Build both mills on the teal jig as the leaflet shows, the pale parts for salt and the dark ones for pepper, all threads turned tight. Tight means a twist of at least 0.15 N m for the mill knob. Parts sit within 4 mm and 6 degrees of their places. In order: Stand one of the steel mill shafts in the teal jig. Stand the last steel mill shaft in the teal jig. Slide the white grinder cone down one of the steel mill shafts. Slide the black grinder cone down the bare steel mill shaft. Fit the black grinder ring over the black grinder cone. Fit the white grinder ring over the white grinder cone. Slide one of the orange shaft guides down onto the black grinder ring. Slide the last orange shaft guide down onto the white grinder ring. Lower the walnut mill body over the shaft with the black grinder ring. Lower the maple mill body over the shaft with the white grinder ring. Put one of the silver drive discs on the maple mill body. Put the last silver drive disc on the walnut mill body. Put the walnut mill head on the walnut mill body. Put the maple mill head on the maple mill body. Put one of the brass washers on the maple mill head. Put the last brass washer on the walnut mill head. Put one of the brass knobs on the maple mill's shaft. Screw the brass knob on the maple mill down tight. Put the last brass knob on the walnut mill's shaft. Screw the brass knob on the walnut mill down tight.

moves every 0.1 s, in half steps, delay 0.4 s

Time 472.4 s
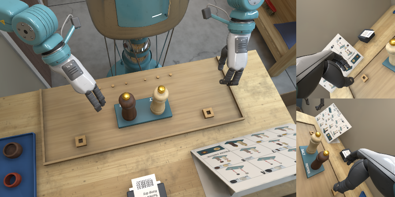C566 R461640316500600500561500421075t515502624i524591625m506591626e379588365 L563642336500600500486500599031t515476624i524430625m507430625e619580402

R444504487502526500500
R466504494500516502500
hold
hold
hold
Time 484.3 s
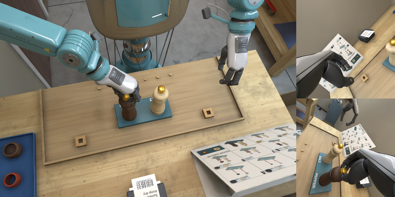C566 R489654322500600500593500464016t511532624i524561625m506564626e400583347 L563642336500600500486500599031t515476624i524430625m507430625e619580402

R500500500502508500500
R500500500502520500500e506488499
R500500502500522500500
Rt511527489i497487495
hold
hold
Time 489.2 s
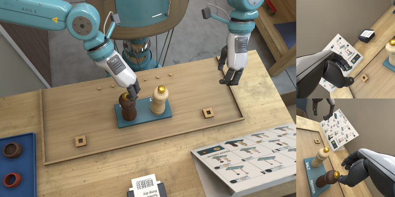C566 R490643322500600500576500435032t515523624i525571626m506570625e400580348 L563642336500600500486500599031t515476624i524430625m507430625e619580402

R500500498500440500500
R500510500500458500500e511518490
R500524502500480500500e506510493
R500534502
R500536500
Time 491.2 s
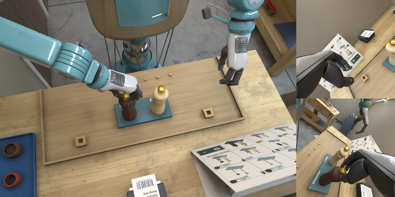C566 R489653321500600500600500497020t515528625i524563626m506563626e400590346 L563642336500600500486500599031t515476624i524430625m507430625e619580402

Rm499491496
Ri498488496
R500500500500504500500
R500500500500520500500t502520493m500491496
R498500500500536500500t502521492i498488496m500490496
R498500500500544500500t503522492e496472509
R500500500500542500500
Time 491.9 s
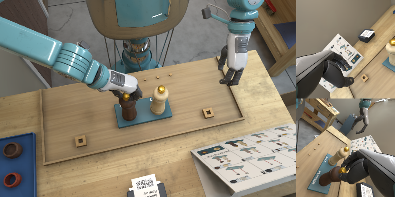C566 R489654322500600500600500497016t515532624i524563626m506563625e400590346 L563642336500600500486500599031t515476624i524430625m507430625e619580402

R500500500500528500500
R500500500t507524491i497488496m500487495
Rt509527489i497487495m499486494
hold
R500500500500504500500
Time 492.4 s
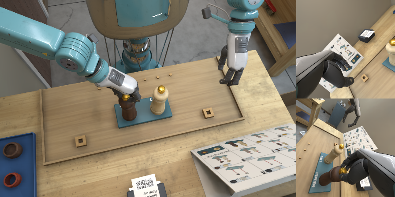C566 R489654322500600500594500466016t511532624i525561625m506564625e399585347 L563642336500600500486500599031t515476624i524430625m507430625e619580402

R498500501500520500500
R498500501500534500500
R498500500500536500500t511526489
R500500498500528500500
R500500500500516500500
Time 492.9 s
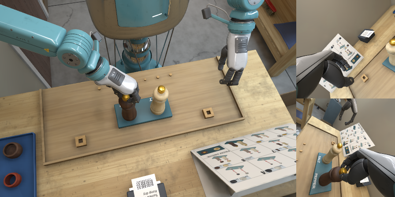C566 R489654322500600500591500459015t511533624i524561625m505564625e399585347 L563642336500600500486500599031t515476624i524430625m507430625e619580402

R500500500500508500500
Rt513526490i496486495m500485493
hold
Rt511520493i497489496m500489495
Rt504507498i499496499m500496499
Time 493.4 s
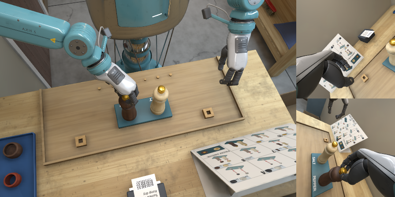C566 R489654322501600500581499441014t510533623i525561625m505564625e399585347 L563642336500600500486500599031t515476624i524430625m507430625e619580402

R498498500500504502500t500500499i501500500m500501500
R498498500500502502500t500499500i500502500m500501500
Rt501499500i500503500m500502500
Rt501498500i500503500m500502500
R500498500t502494500i500506500m500505500
R500486500t504488501i499512500m501510500e501488502
R500474500t504484501i499515500m501515500e499478506
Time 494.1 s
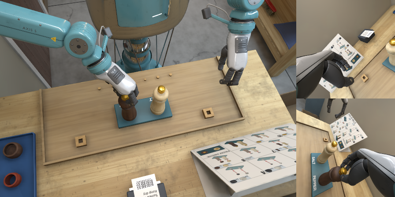C566 R489653322500600500581500441020t509531623i525564625m505566626e399585347 L563642336500600500486500599031t515476624i524430625m507430625e619580402

R496468499500502500500t503482501i499516500m501517500
R486468499500506500500t502482500i499516500m501518500
R459468492500514500500m501511500
R433472486500524500500m501504500
R414476482500532500500i500502500
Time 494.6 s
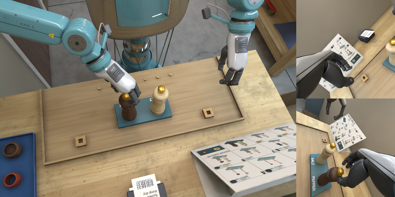C566 R488649322500600500580500440052t513514624i525580626m506582626e399582348 L563642336500600500486500599031t515476624i524430625m507430625e619580402

R404480479500534500500
R398484480502534500500e438518561
R398486480502536500500e444522561
R398488478500536500500e451528560
R402492479500534502500e458530556
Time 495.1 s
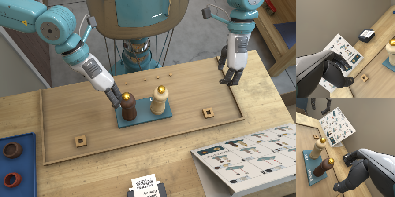C566 R470642318500600499565499424075t515502624i524591626m507592626e385584359 L563642336500600500486500599031t515476624i524430625m507430625e619580402

R418498482500528502500e468526546
R437504487500522502500
R465504492500514502500
hold
hold
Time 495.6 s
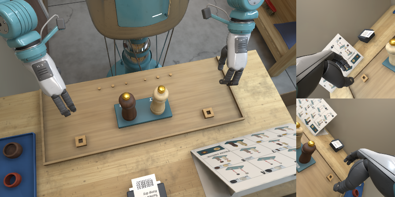C566 R445639313501600500539500408075t515502624i524592626m507592626e373591374 L563642336500600500486500599031t515476624i524430625m507430625e619580402

hold
hold
hold
R500500500
hold
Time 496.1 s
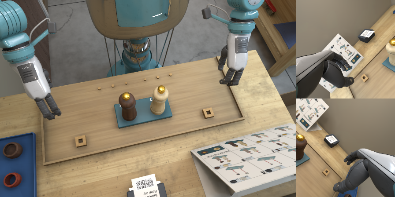C566 R440640312500600500533500406075t515502624i524592626m507592626e372592376 L563642336500600500486500599031t515476624i524430625m507430625e619580402

hold
hold
hold
hold
hold
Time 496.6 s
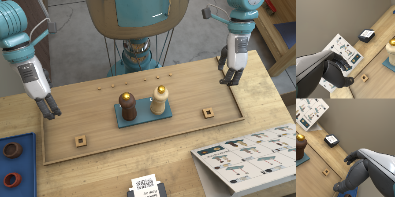C566 R440640312500600500533500406075t515502624i524592626m507592626e372592376 L563642336500600500486500599031t515476624i524430625m507430625e619580402

hold
hold
hold
hold
hold
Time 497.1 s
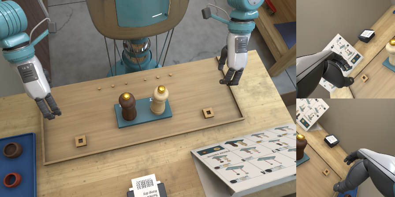C566 R440640312500600500533500406075t515502624i524592626m507592626e372592376 L563642336500600500486500599031t515476624i524430625m507430625e619580402

done
